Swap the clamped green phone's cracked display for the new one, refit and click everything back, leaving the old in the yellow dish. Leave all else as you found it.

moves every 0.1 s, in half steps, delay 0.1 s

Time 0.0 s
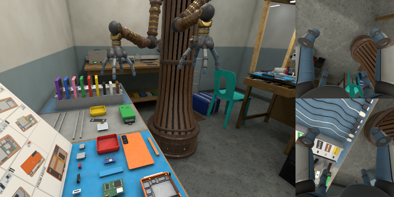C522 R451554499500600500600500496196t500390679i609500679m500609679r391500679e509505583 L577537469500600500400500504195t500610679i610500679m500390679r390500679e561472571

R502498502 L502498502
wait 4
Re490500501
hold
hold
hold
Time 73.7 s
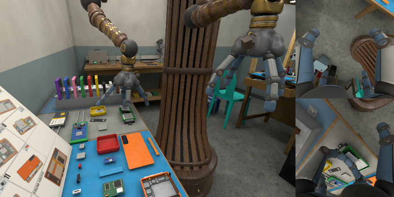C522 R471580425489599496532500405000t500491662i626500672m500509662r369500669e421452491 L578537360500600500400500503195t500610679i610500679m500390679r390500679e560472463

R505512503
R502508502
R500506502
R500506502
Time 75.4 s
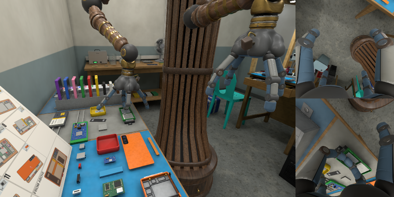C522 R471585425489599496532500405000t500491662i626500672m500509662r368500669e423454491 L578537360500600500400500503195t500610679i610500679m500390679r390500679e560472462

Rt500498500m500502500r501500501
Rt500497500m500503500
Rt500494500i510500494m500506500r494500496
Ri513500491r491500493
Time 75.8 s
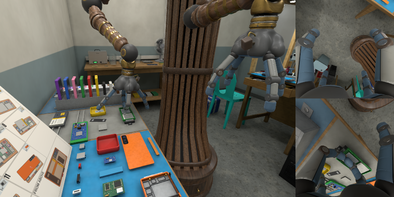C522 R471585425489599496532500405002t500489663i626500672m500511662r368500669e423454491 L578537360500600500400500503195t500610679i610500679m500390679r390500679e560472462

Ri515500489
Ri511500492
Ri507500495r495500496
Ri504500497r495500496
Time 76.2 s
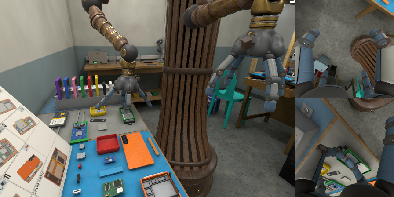C522 R471585425489599496532500405011t500485662i644500660m500515662r362500664e423454491 L578537360500600500400500503195t500610679i610500679m500390679r390500679e560472462

R502492502r495500496
R502486502r495500495
R503476492
R505470475498500502500r496500496
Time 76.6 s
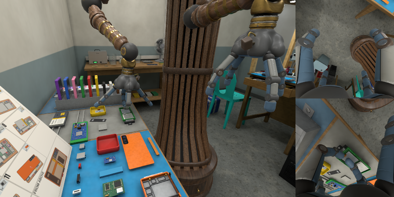C522 R471583425489599496532500405011t500485663i645500658m500515662r358500661e422454491 L578537360500600500400500503195t500610679i610500679m500390679r390500679e560472462

R509478448499500504500
R513492430i501500499r495500496
R511498436501500504500r495500496
R508500456499500504500
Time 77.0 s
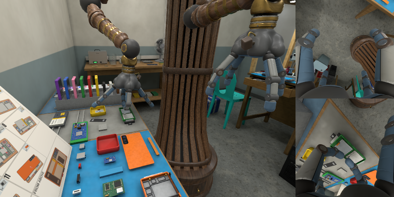C522 R473579413487599496532500405011t500485663i645500658m500515662r356500660e423455483 L578537360500600500400500503195t500610679i610500679m500390679r390500679e560472462

R505498481r499500499
R502496498498500502500r499500499
hold
hold
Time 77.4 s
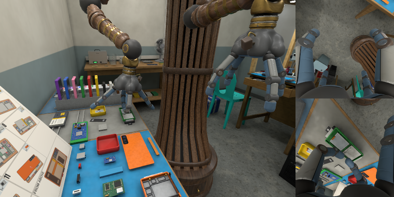C522 R473579408485599495532500405011t500485663i645500659m500515662r355500659e424457479 L578537360500600500400500503195t500610679i610500679m500390679r390500679e560472463

hold
hold
hold
hold
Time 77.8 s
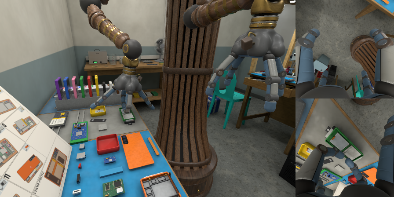C522 R474579408485599495532500405011t500485663i645500659m500515662r355500659e425457479 L578537360500600500400500503195t500610679i610500679m500390679r390500679e560472463

hold
R502510502
R500520502
R502524502
R502520502500498500500
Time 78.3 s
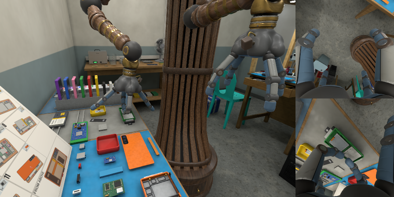C522 R473582408485599495532500405011t500485663i645500659m500515662r355500659e425458478 L578537360500600500400500503195t500610679i610500679m500390679r390500679e560472463

R502512502
hold
R501498504
hold
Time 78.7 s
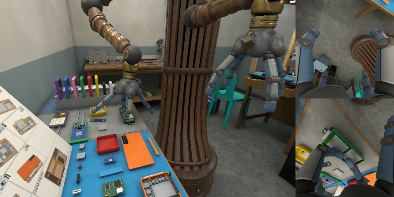C522 R474585408485599495533500406011t500485663i645500659m500515662r355500659e426459478 L578537360500600500400500503195t500610679i610500679m500390679r390500679e560472463

Rt500502500m500498500
Rt500505500m500496500
Rm500496500
Rt500505500m500495500
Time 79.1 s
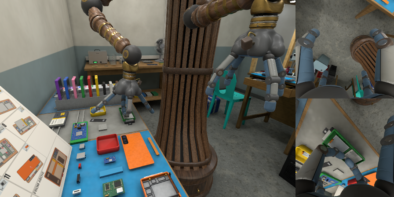C522 R473585409485599495533500406008t500487663i645500659m500514663r355500659e426459478 L578537360500600500400500503195t500610679i610500679m500390679r390500679e560472463

Rt500505500m500495500
Rm500495500
Rt500500499i501500499m500499499r499500499
R502498502t500502497i499500500m500495496r501500500
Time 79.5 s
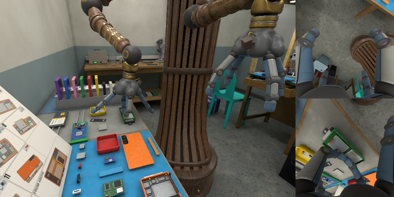C522 R473585408485599495533500406000t500492663i645500659m500509663r355500659e426459478 L578537360500600500400500503195t500610679i610500679m500390679r390500679e560472463

Ri497500502m500496496r503500502
Rt500503499i497500503r503500502
Ri499500501m500496498r501500501
R502494502t500503498i499500500m500495497r499500500
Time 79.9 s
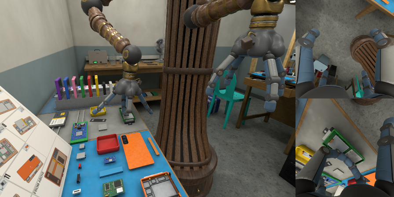C522 R473585408485599495533500405000t500492662i638500664m500508662r363500665e426459478 L578537360500600500400500503195t500610679i610500679m500390679r390500679e560472463

R502490502t500504498i497500502m500494496r500500499
R502486502t500504497i496500503m500493495r502500501
R501484504t500505496i492500505m500492494r507500504
R496484515i492500505m500491493r508500505
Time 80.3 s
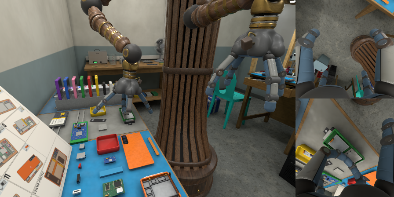C522 R473583409485599495533500406000t500493662i636500665m500508662r364500666e426458478 L578537360500600500400500503195t500610679i610500679m500390679r390500679e560472463

R490486532t500506495i492500505m500490493r508500505
R483490551i492500505m500490492r508500505
R478496562i492500505r508500505
R481498553i493500504r509500505
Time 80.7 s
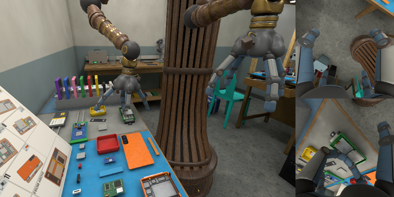C522 R471581415485599495533500406000t500493662i627500672m500508662r373500671e423455484 L578537360500600500400500503195t500610679i610500679m500390679r390500679e560472463

R489498536500502500500
R496498517
Ri498500501r504500501
hold
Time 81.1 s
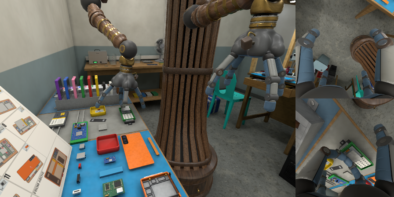C522 R468581423485599495532500405000t500493662i620500675m500508662r381500676e421452491 L578537360500600500400500503195t500610679i610500679m500390679r390500679e560472462

R502498502
hold
hold
hold
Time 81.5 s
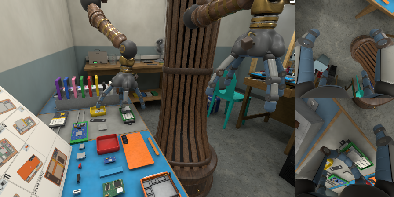C522 R468581423485599495532500405000t500493662i619500676m500508662r385500677e421452490 L578537360500600500400500503195t500610679i610500679m500390679r390500679e560472462

hold
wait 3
R502500502
hold
hold
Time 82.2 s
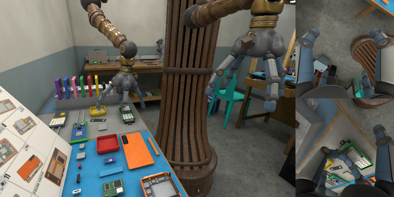C522 R468581423485599495532500405000t500493662i619500676m500508662r385500677e421452490 L578537360500600500400500503195t500610679i610500679m500390679r390500679e560472462

hold
R502502502
R502506502
R502510502
R502510502
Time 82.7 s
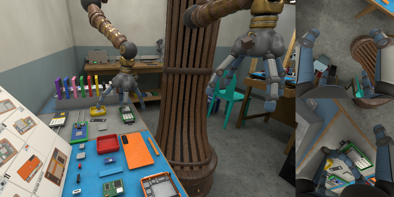C522 R468582423485599495532500405000t500493662i619500676m500508662r385500677e422453490 L578537360500600500400500503195t500610679i610500679m500390679r390500679e560472462

R500508502
R500506502
R502504502
R502502502
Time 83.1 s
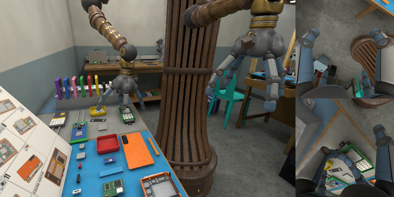C522 R468584423485599495532500405000t500493662i619500676m500508662r385500677e422454490 L578537360500600500400500503195t500610679i610500679m500390679r390500679e560472462

hold
R502500502
hold
hold
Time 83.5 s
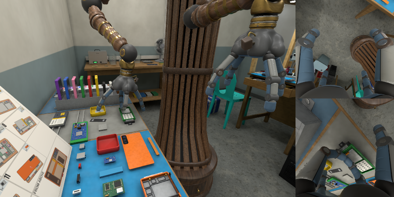C522 R468585423485599495532500405000t500493662i619500676m500508662r385500677e423455490 L578537360500600500400500503195t500610679i610500679m500390679r390500679e560472463

hold
Rt500503497m500495496
Rt500500499m500499500
Rt500499500m500501500
Rt500498500m500502500
Rt500496500i505500497m500504500r494500498
Rt500493500i515500491m500507500r485500492
Ri520500487r483500491
Ri516500489r484500490
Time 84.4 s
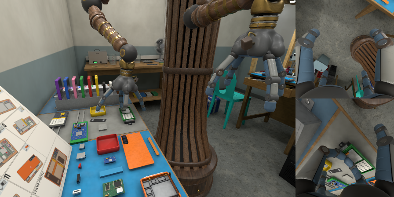C522 R468585423485599495532500405003t500488662i624500673m500511662r379500674e423455490 L578537360500600500400500503195t500610679i610500679m500390679r390500679e560472462

Ri513500490r486500490
Ri508500493r488500491
Ri506500495r491500493
Rr494500496
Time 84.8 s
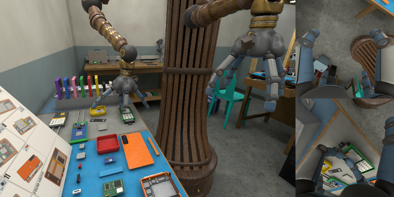C522 R468585423485599495532500405011t500485662i643500660m500515663r360500662e423455490 L578537360500600500400500503195t500610679i610500679m500390679r390500679e560472462

R502496502
R502492502
R498482498
R491470491500498498500r499500499
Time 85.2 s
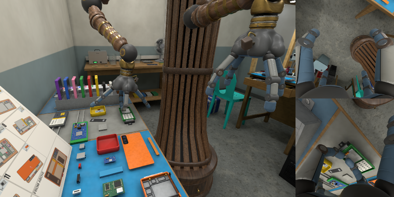C522 R468584423485599495532500405011t500485662i646500658m500515663r355500658e423454490 L578537360500600500400500503195t500610679i610500679m500390679r390500679e560472462

R476470473501498494500
R456484447503498492500
R444496431505496489500
R439498426505496489500e485464435
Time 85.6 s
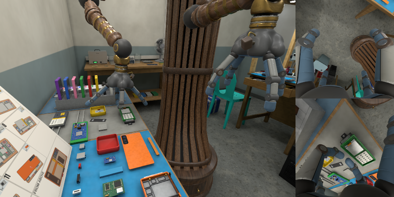C522 R463579416489599496533500406011t500485662i646500658m500515663r355500659e419449486 L578536360500600500400500503195t500610679i610500679m500390679r390500679e560472462

R437496426505496489500
R437496426503496490500
R439498426501496490500
R439498426
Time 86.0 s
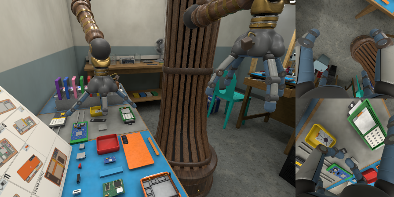C522 R449580400497600500536501407011t500485662i646500658m500515663r356500659e417442473 L578537360500600500400500503195t500610679i610500679m500390679r390500679e560472463

R442498429500500498500
R444498433
R454498444
R466496460
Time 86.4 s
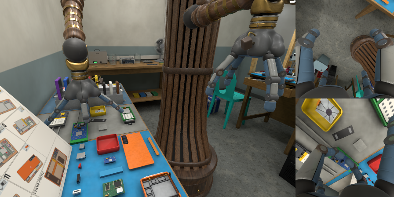C522 R436580384501600500537500407011t500485662i646500658m500515663r356500659e419442462 L578537360500600500400500503195t500610679i610500679m500390679r390500679e560472463

R481496478e507500477
hold
hold
hold
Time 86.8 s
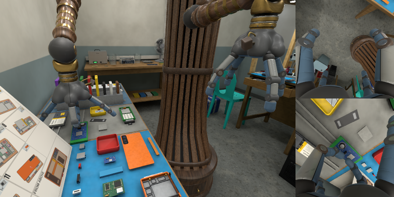C522 R431580377501600500537500407011t500485662i646500658m500515663r356500659e420442457 L578537360500600500400500503195t500610679i610500679m500390679r390500679e560472463

hold
hold
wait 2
R502508502
R505520503500502502500
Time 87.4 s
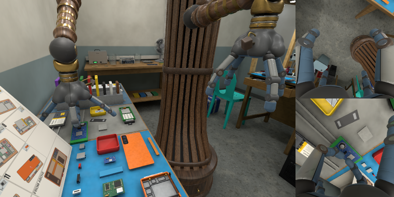C522 R431580378500600500537500407011t500485662i646500658m500515663r356500659e420442458 L578537360500600500400500503195t500610679i610500679m500390679r390500679e560472463

R505522503
R503518504500502500500
R502510502
R502502502
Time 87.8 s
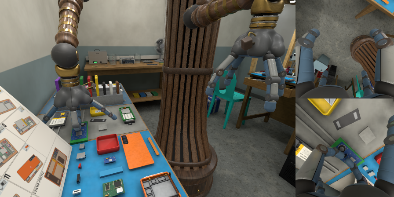C522 R431584378500600500536500407011t500485662i646500658m500515663r356500659e422445457 L578537360500600500400500503195t500610679i610500679m500390679r390500679e560472463

hold
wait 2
Rt500502500m500498500
Rt500504500m500495500
Rt500504500
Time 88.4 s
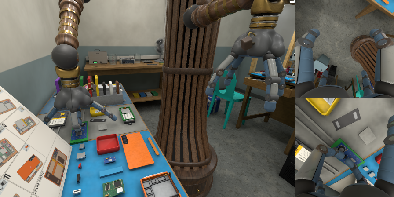C522 R431585378500600500536500407009t500486662i646500658m500515663r356500659e423446456 L578537360500600500400500503195t500610679i610500679m500390679r390500679e560472463

Rt500504500m500495500
Rt500504500m500495500
Rt500504500m500495500
Rt500499500m500499499
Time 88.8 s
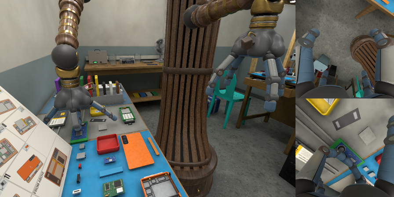C522 R431585378500600500536500407000t500491663i646500658m500509663r356500659e423446456 L578537360500600500400500503195t500610679i610500679m500390679r390500679e560472463

Rt500501498i497500503m500496496r501500500
Rt500502497i492500506m500495495r505500504
Rt500503498m500496497r507500506
Ri492500506r505500504
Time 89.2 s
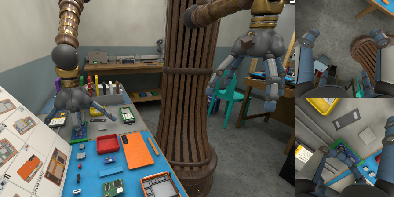C522 R431585378500600500536500407000t500490662i641500662m500508662r362500664e423446456 L578537360500600500400500503195t500610679i610500679m500390679r390500679e560472463

R502494502i492500506r503500502
R502490502i492500505r503500502
R502486502t500503498i492500505r503500502
R505480503i492500505r505500503
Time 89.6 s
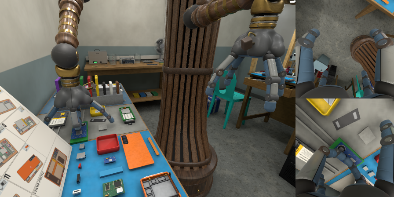C522 R431584378500600500536500407000t500490662i631500669m500508662r366500668e422445457 L578537360500600500400500503195t500610679i610500679m500390679r390500679e560472463

R514472512
R525468523i494500504r504500503
R548478542500502500500i495500503r505500503e487486522
R569490559r503500502e490494530
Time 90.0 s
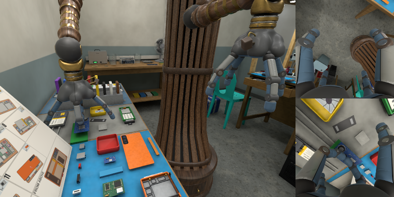C522 R435579381500600500535500406000t500490662i624500673m500508662r371500671e420442460 L578537360500600500400500503195t500610679i610500679m500390679r390500679e560472463

R582498568r500500499e494504533
R582500570500502500500r500500499
R582500570r501500500
R582498570r505500503
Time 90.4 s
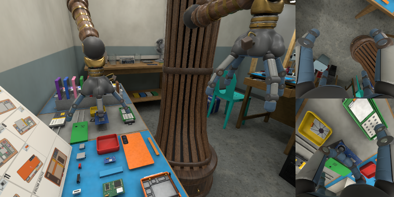C522 R452579395499600499534500406000t500490662i621500675m500508662r374500672e418442468 L578537360500600500400500503195t500610679i610500679m500390679r390500679e560472463

R578498568502502500500
R573498565
R557500549
R539498531500502498500
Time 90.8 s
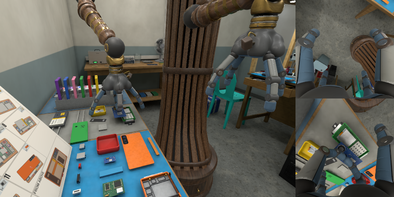C522 R468578409499600500533500406000t500490662i621500675m500508662r378500675e419446477 L578537360500600500400500503195t500610679i610500679m500390679r390500679e560472463

R521498517
hold
hold
hold
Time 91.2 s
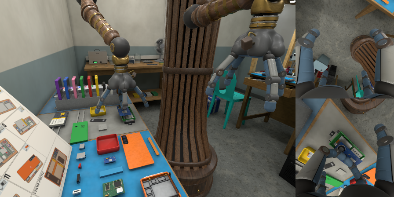C522 R471578412500600500532500405000t500490662i621500675m500508662r378500675e419448479 L578537360500600500400500503195t500610679i610500679m500390679r390500679e560472463

hold
hold
hold
R513508508497498505500
R526516515493498509500
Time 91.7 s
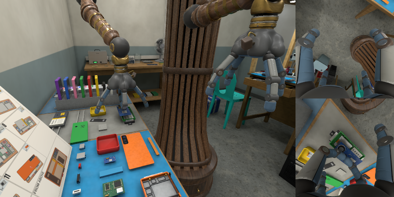C522 R471579412500600500532500405000t500490662i621500675m500508662r378500675e419448479 L578537360500600500400500503195t500610679i610500679m500390679r390500679e560472463

R522516511e510520501
R509510505e505508493
R502508502
R504506501
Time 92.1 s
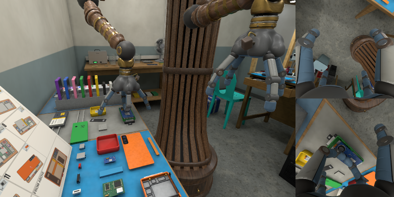C522 R474582414496600497533498406000t500490662i621500675m500508662r378500675e421451480 L578537360500600500400500503195t500610679i610500679m500390679r390500679e560472463

R506504501
R506500501
R506502499500500498500
R502504500501500494500
